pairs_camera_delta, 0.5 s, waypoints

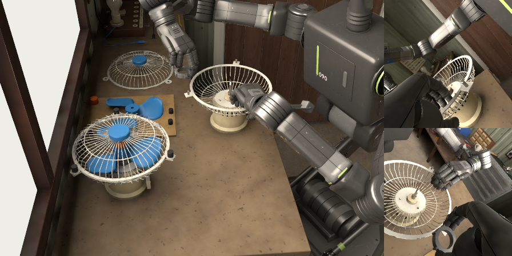R -24 -166 1266, 1 77 64, 64 48 -59, 41, tips 15 18 124, 23 74 125, 7 75 125, -10 43 56, -22 42 51. L 156 -49 1232, -14 43 89, 14 90 -41, 25, tips 15 -27 125, 21 -67 125, 4 -67 125, -12 -68 121, -27 -69 109. Base. Camera 1698, -1 -77 -64

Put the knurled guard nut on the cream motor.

R: position x=+93 y=-18 z=-18 rotation rx=+0.0 ry=-30.0 rz=-25.4 grip=-14 thumb thumb_x=+1 thumb_y=+17 thumb_z=-3 index index_x=+0 index_y=-7 index_z=-1 middle middle_x=-1 middle_y=-9 middle_z=-2 ring ring_x=+0 ring_y=-1 ring_z=+0 little little_x=+0 little_y=+0 little_z=+0 | L: position x=+1 y=+0 z=-1 rotation rx=+0.2 ry=-0.3 rz=+0.2 grip=+1 thumb thumb_x=+0 thumb_y=+0 thumb_z=+0 index index_x=+0 index_y=+0 index_z=+0 middle middle_x=+0 middle_y=+0 middle_z=+0 ring ring_x=-1 ring_y=+0 ring_z=+0 little little_x=+0 little_y=+0 little_z=+0 | base forward=+0 left=+0 turn_left=+0.0
